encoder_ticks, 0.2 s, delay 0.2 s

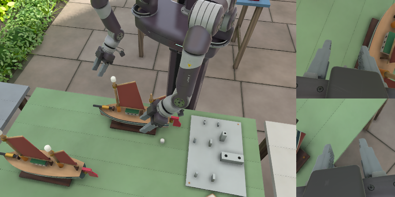R joints 17 23 69 105 0 -55 0, 359 -278 172, 59 -17 -79, -29 -96 -1, 47. L joints 7 36 40 88 -82 -32 27, 501 125 216, 36 -49 -79, -80 -60 1, 50. Torso joints 896. Base. Camera 897 430 1028, -50 -36 -79, -58 81 0
2239,2311,2831,3246,2045,1418,2052,47,2130,2455,2505,3055,1111,1679,2351,50,896,0,0,2048

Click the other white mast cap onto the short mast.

2239,2311,2831,3246,2046,1418,2052,47,2230,2618,2528,2943,1039,1651,2224,50,896,0,0,2048
